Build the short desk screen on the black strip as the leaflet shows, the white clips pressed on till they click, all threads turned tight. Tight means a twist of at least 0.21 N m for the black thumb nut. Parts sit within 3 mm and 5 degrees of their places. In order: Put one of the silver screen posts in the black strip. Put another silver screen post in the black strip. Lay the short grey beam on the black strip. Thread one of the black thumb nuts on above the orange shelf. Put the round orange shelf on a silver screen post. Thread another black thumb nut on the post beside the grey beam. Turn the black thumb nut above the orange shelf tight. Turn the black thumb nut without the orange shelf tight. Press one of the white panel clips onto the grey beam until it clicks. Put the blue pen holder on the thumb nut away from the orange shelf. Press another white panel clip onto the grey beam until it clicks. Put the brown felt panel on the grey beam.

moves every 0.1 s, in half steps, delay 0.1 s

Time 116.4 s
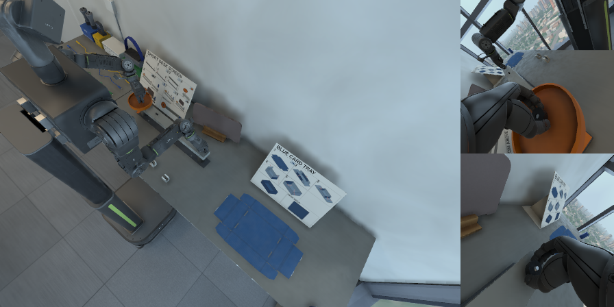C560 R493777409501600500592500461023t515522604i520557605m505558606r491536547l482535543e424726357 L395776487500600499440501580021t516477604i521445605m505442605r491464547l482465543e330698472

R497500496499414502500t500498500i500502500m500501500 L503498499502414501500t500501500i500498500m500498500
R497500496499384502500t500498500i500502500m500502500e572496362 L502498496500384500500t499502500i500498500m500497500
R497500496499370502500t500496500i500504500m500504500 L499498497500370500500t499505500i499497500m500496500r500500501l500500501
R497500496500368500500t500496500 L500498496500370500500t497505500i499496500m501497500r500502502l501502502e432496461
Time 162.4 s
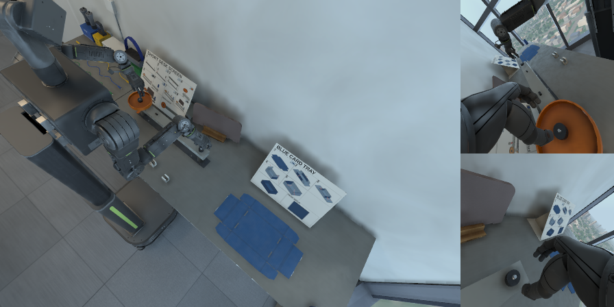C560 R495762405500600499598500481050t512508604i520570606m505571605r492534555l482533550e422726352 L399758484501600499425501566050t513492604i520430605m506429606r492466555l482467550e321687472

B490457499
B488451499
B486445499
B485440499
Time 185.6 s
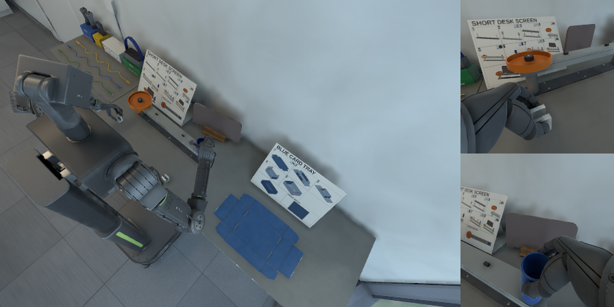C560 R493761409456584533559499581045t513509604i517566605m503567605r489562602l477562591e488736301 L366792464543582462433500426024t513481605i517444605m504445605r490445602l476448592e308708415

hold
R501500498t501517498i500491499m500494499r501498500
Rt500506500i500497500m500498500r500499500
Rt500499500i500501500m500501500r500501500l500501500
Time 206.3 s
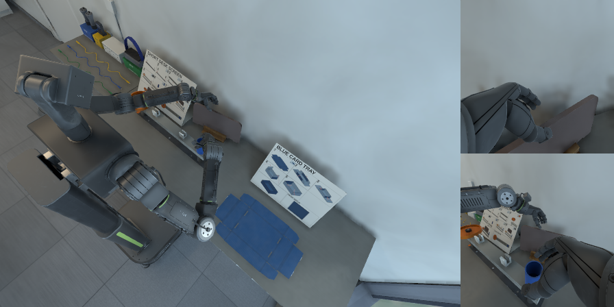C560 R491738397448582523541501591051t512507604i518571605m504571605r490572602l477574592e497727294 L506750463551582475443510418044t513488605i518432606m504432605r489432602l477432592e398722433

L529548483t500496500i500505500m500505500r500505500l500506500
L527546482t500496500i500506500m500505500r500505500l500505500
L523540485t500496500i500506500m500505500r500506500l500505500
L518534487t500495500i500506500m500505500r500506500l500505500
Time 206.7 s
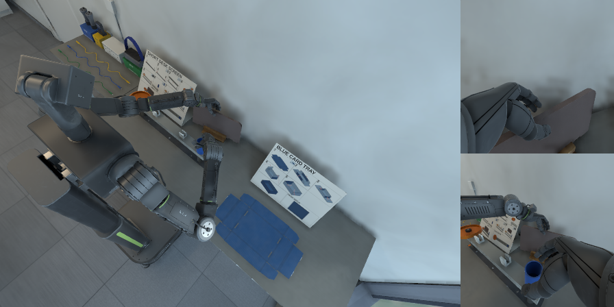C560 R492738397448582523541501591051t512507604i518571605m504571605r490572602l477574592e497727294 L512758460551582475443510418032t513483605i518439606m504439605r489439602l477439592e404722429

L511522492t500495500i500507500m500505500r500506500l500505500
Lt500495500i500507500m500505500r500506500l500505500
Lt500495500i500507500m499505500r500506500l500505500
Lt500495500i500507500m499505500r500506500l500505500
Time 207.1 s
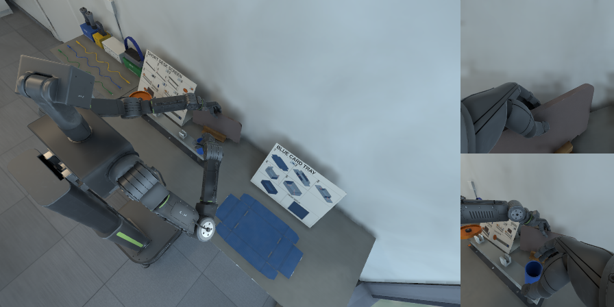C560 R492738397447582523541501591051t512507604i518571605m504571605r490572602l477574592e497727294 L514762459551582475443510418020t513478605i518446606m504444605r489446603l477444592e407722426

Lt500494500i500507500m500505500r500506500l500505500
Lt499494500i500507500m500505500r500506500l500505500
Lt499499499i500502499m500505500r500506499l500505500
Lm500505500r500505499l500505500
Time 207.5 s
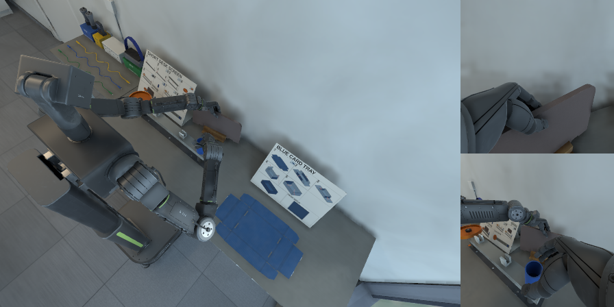C560 R492738397447582523541501591051t512507604i518571605m504571605r490572602l477574592e497727294 L514762459551582475443511418011t513474605i518452607m503451605r489453603l477451592e407722426

Lm500506500
Lt500492498i499506498m500501499r500504500l500505500
Lt501483496i499510497m500501498r500503500
Lt502476492i499513496m501503497r501502499
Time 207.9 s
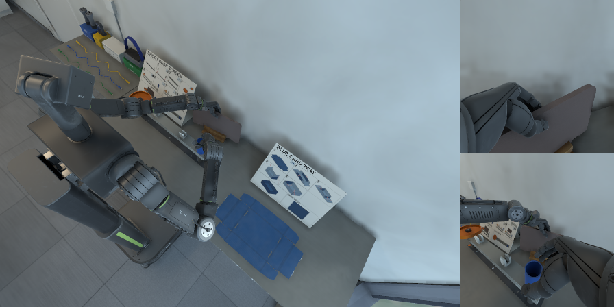C560 R492739397447582523541501591051t512507604i518571605m504571605r490572602l477574592e497727294 L514762459551582475443511418009t513476605i518453606m503455606r489458602l476456592e407722426

Lt502476491i499514495m501504497r501504498
hold
Li499515494
hold
hold
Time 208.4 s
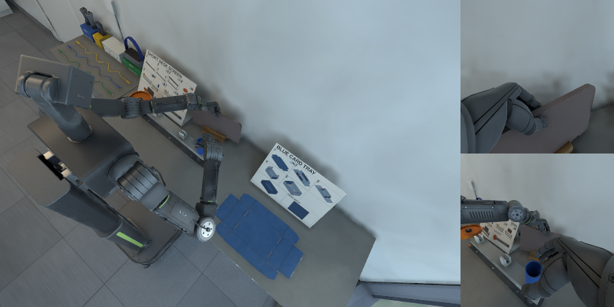C560 R492738397447582523541501591051t512507604i518571605m504571605r490572602l477574592e497727294 L514762459551582475443511418007t514473605i519453606m504454604r489458603l476459592e407722426

hold
L496496498
hold
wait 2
L496474498e496492512
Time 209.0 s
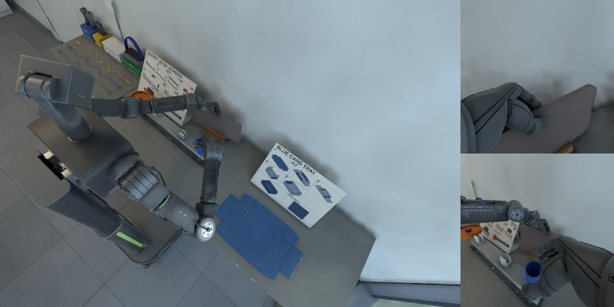C560 R492738397447582523541501591051t512507604i518571605m504571605r490572602l477574592e497727294 L514762459551582475443511418007t514473605i520453606m504455604r489458603l476459592e407722426

L496452498t500477491m500503499r501505497
L498428499
L496416500
L494402499
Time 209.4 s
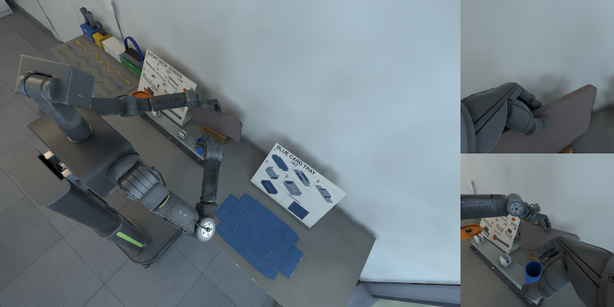C560 R492738397447582523541501591051t512507604i518571605m504571605r490572602l477574592e497727294 L514755459551582475443511418007t514473605i520453606m504455605r489458602l476459592e406721428

L489392499
L483380498500502500500
L477370497
L469364495500504500500e489464539
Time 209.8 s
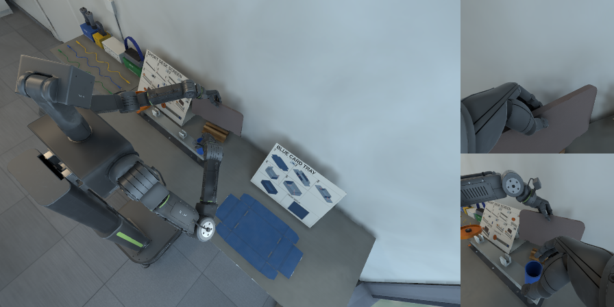C560 R492739397447582523541501591051t512507604i518571605m504571605r490572602l477574592e497727294 L513737459551582475443511418007t514473605i520453606m504455605r489458602l476459592e404718432

L459366493500504500500e482460545
L440376490500506500500e462454557
L420390486500508500500e444462557
L396418483498510499500e421480550
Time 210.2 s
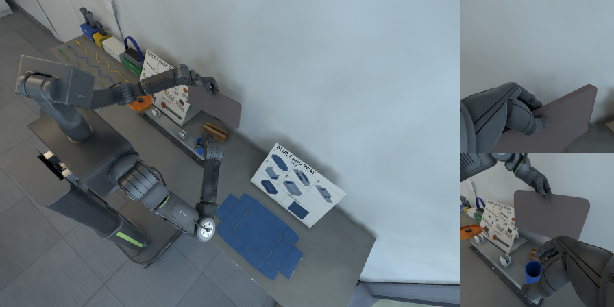C560 R492739397447582523541501591051t512507604i518571605m504571605r490572602l477574592e497727294 L507718458551582474442511419007t514473605i520453606m504455605r489458602l476459592e401712440

L378444480498512499500e398488547
L367470479497514501500e380490542
L361488479499514502500i497515493r502506497e369494532
L359496478499514502500e367498520
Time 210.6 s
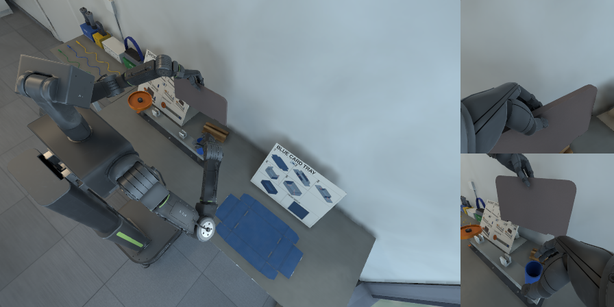C560 R491738397447582523541501591051t512507604i518571605m504571605r490572602l477574592e497727294 L486706455550582471437511423007t514473605i520453606m504455605r489458602l476459592e385709448

L359502478497514501500e364498507
L363512478497514501500i495513494m500501500r501505497l501501500
L367526479496514503500
L379550481499512502500
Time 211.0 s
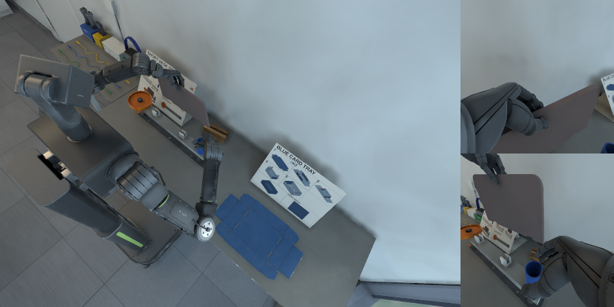C560 R491738397447582523541501591051t512507604i518571605m504571605r490572602l477574592e497727294 L463707451547582467431511428007t513475605i520455606m504455605r490458602l477459592e362709450

L396568483499510502500
L426570487499508502500t501476491i497513495r500503498
L451560491
L476538494
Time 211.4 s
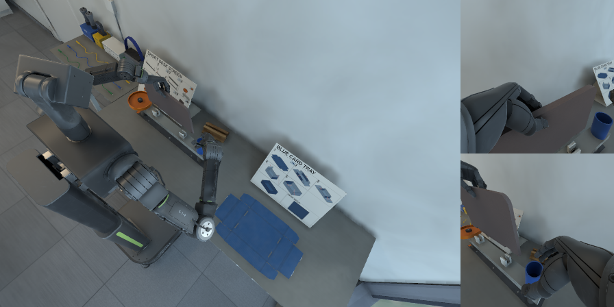C560 R491738397448582523541501591051t512507604i518571605m504571605r490572602l477574592e497727294 L447717449545582464427510432007t513474605i517453606m504455605r490457602l477459592e340708445

hold
R499500497 L496504498500502500500m500503499
hold
hold
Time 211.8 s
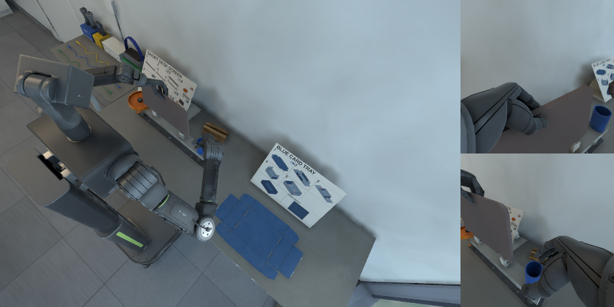C560 R491739397448582523541501591051t512507604i518571605m504571605r490572602l477574592e497727294 L445721448544582463427509432007t513473605i516452607m504454605r490458601l477459592e335708443

hold
L499504497502502496500
L500510496503504490500
L500512496504504488500
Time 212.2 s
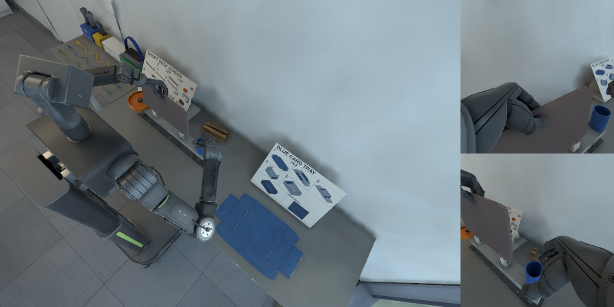C560 R491739397448582523541501591051t512507604i518571605m504571605r490572602l477574592e497727294 L445722448545582463426511433007t513473605i516452607m504454605r490458601l477459592e335708443

L500512496504504488500
L499508497502504492500
hold
L498500499501500498500
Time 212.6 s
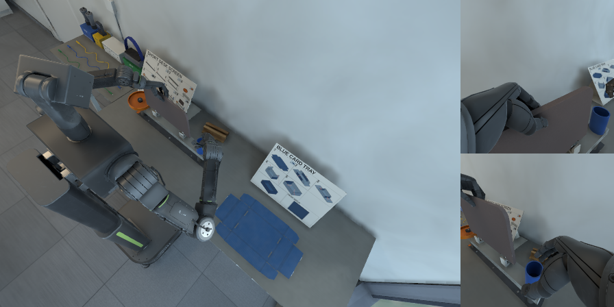C560 R491739397448582523541501591051t512507604i518571605m504571605r490572602l477574592e497727294 L445724448549579463425516435007t513473605i516452607m504454605r490458601l477459592e333709441

hold
hold
hold
L500504496
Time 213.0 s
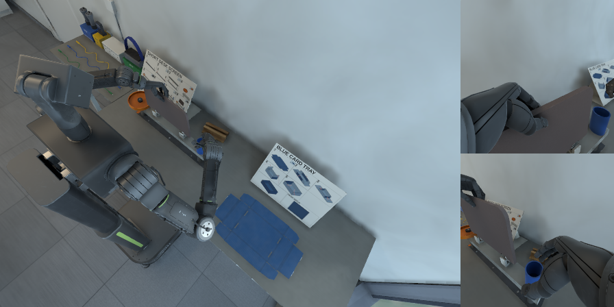C560 R491739397448582523541501591051t512507604i518571605m504571605r490572602l477574592e497727294 L445724448549579464426516435007t513473605i516452607m504454605r490458601l477459592e333709441

L501510494t500479491i500516493m500503498
L503516495
L500516496
L499516497
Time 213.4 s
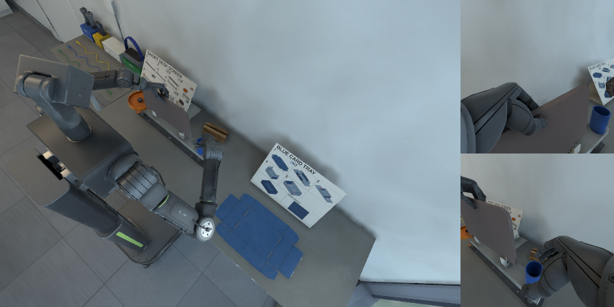C560 R491739397448582523541501591051t512507604i518571605m504571605r490572602l477574592e497727294 L446726448549579464426516435006t513473604i513453606m503454605r490458601l477459592e333710440

L499516497t500479492i503517493r500501499
hold
hold
hold
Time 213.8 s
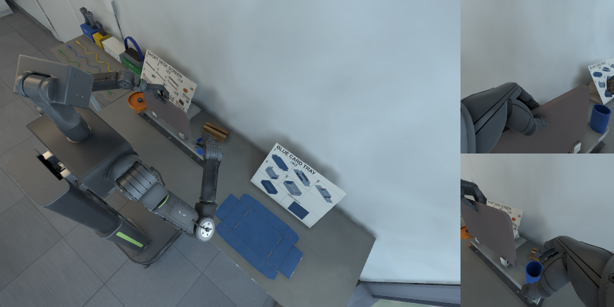C560 R491738397448582523541501591051t512507604i518571605m504571605r490572602l477574592e497727294 L446727448549579464426517435006t513473604i516452606m503455605r490458600l477459592e333710440

L501506498500502500500
hold
Lt498479492i501517493r500500501
hold
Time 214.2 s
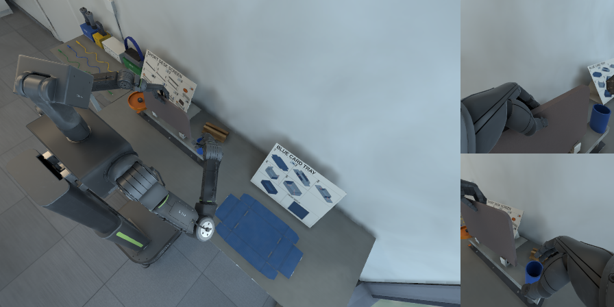C560 R491739397448582523541501591051t512507604i518571605m504571605r490572602l477574592e497727294 L446728448549579463425517436006t514473604i517452606m503455604r490458600l477459592e333710440

L499498497i498515494m500502500
L499484497t495477491i493511496m500501500r500502499
L500474496
L499466497i495514494m500502499r501503498
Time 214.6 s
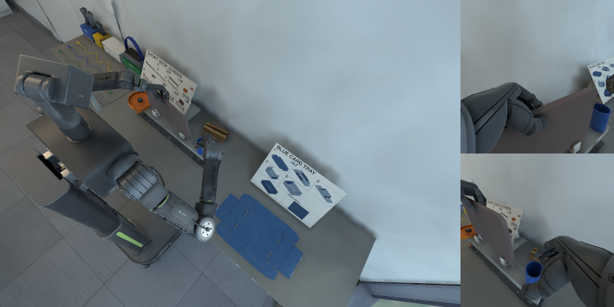C560 R491739397448582523541501591051t512507604i518571605m504571605r490572602l477574592e497727294 L446727448549579463425516436007t514473605i521453607m503454605r489457602l477459592e333710440

L497470496
Lt498479492i498515494l503501499
hold
hold
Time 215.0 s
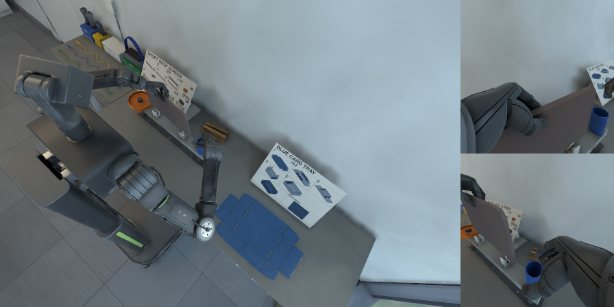C560 R491739397448582523541501591051t512507604i518571605m504571605r490572602l477574592e497727294 L446723447549579463425517436007t513473604i518453606m503454605r490457602l477459592e333709441

hold
hold
hold
L501500498t499478492r500503499l501501499
hold
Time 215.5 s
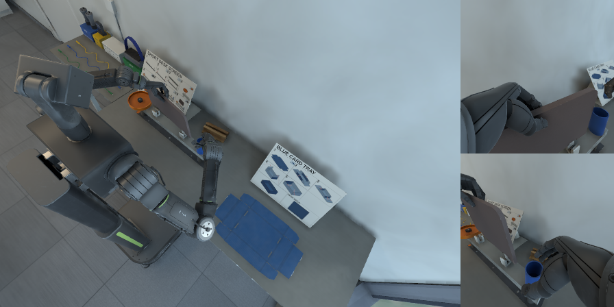C560 R491739397448582523541501591051t512507604i518571605m504571605r490572602l477574592e497727294 L446723447549579463425517436007t513473605i519453606m503454605r490456602l478458592e333709441

hold
hold
hold
L498498499496496503500
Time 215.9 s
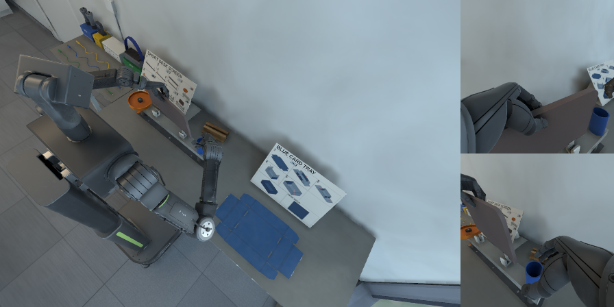C560 R491739397448582523541501591051t512507604i518571605m504571605r490572602l477574592e497727294 L446724448549579463425517436007t512473605i519453606m503454605r490456602l477458592e333709441

L497498501493494505500
L497498501489492508500
L498498504487490509500
L499498502488490510500
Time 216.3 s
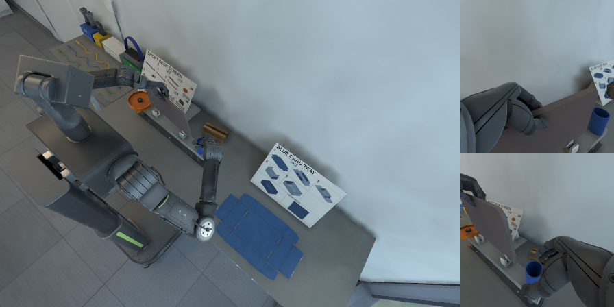C560 R491739397448582523541501591051t512507604i518571605m504571605r490572602l477574592e497727294 L446724448548579461427511433007t512473605i519454606m503454605r490456602l477458592e334709441

L497498501489492508500
Lt501478492
L498498499496498503500
hold
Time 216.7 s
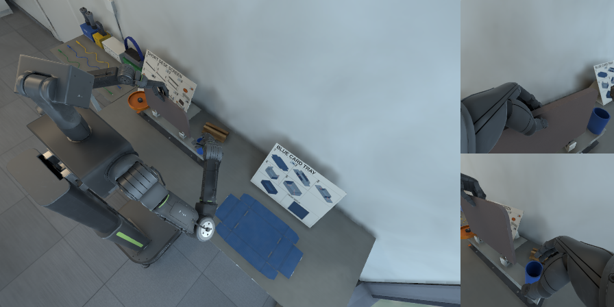C560 R491739397448582523541501591051t512507604i518571605m504571605r490572602l477574592e497727294 L446724448546579459430505429007t513474605i519454606m503454605r490456602l477458591e336710442

hold
hold
L500500500
L499500502500502500500
L499500502
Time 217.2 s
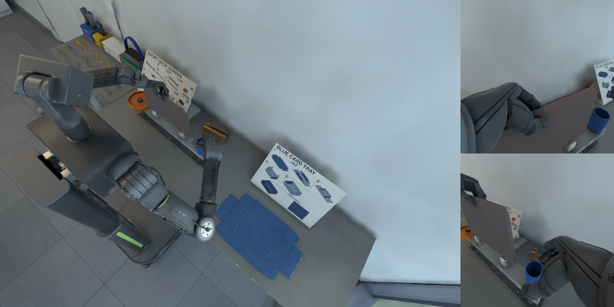C560 R491739397448582523541501591051t512507604i518571605m504571605r490572602l477574592e497727294 L446724449546579459430504429007t513473605i519454606m503454605r490456602l478458591e336710442

hold
hold
hold
L499498502
hold
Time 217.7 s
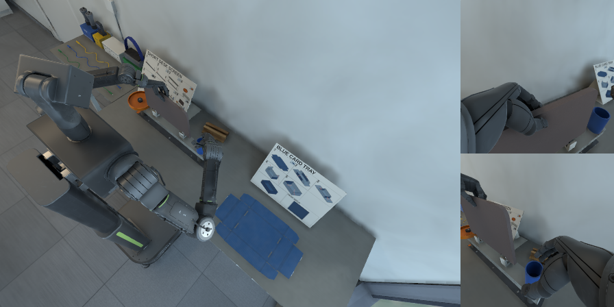C560 R491739397448582523541501591051t512507604i518571605m504571605r490572602l477574592e497727294 L446724449546579458429504430007t513473605i519454606m503454605r490456602l478458591e336710442

L501496503
L500496500
hold
hold
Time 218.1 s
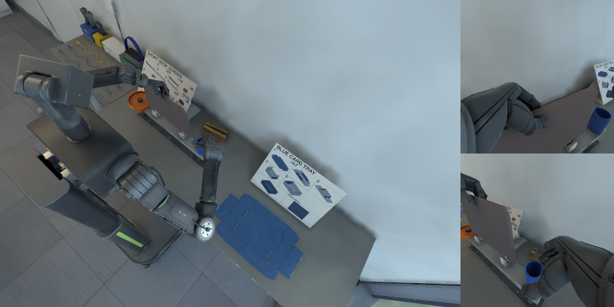C560 R491739397448582523541501591051t512507604i518571605m504571605r490572602l477574592e497727294 L446724450546579458429504430007t513473605i519454606m503454605r490456602l478458591e336710442

L498498495
hold
L498498495
hold
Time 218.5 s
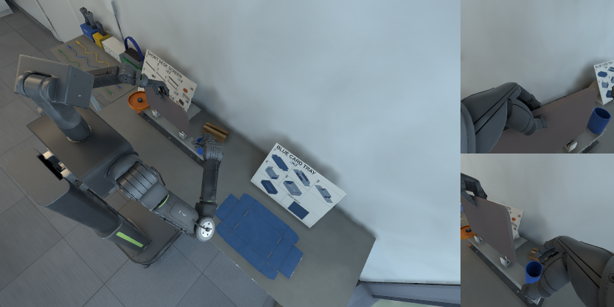C560 R491739397448582523541501591051t512507604i518571605m504571605r490572602l477574592e497727294 L446724449546579458429504430007t513473605i519454606m503454605r490456602l478458591e336710442

hold
hold
L496506498
L496512498
